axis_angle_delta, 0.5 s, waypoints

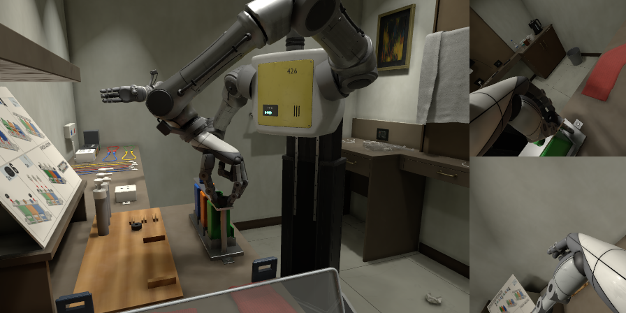R 410 -561 375, 76 65 -3, 65 -76 -9, 104, tips 9 -10 133, 25 112 135, 7 113 135, -11 113 131. L 561 126 140, 0 0 -100, 60 -80 0, 18, tips 15 -32 134, 26 -67 135, 7 -66 135, -11 -46 60. Base. Camera 1033 572 361, -74 -65 -20, -66 75 -1

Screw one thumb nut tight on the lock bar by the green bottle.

right position: 0.0 0.1 0.0; rotation: -0.89 -0.44 0.13 0.1
left position: 0.0 0.0 0.0; rotation: 0.00 0.00 -1.00 63.5; gripper: 0.3; thumb: -0.1 -2.1 -0.7; index: -0.2 1.0 -0.4; middle: 0.0 0.7 -0.3; ring: 0.0 0.1 0.1
base: 0.0 0.0 0.0
